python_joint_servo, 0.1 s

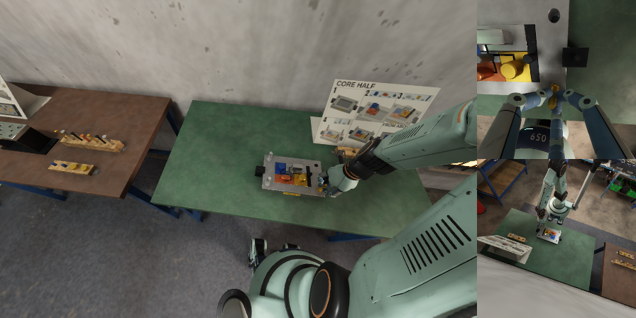R joints 19 14 135 16 25 86, 303 -90 902, 1 7 -100, -50 -87 -7, 4, tips 0 -16 147, 5 3 145, -7 4 145. Torso joints 274. Base. Camera 38 220 1506, 49 7 -87, 15 -99 0
arm.servo_j([0.328, 0.237, 2.363, 0.285, 0.436, 1.505])
arm.gripper.move(0.004)
arm.move_thumb(0.000, -0.016, 0.147)
arm.move_index(0.005, 0.003, 0.145)
arm.move_middle(-0.007, 0.004, 0.145)
torso.move(0.274)
base.move(0.000, 0.000, 0.000)

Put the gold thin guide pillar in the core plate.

arm.servo_j([0.329, 0.250, 2.367, 0.296, 0.421, 1.492])
arm.gripper.move(0.002)
arm.move_thumb(0.000, 0.004, 0.136)
arm.move_index(-0.008, -0.013, 0.133)
arm.move_middle(0.003, -0.008, 0.137)
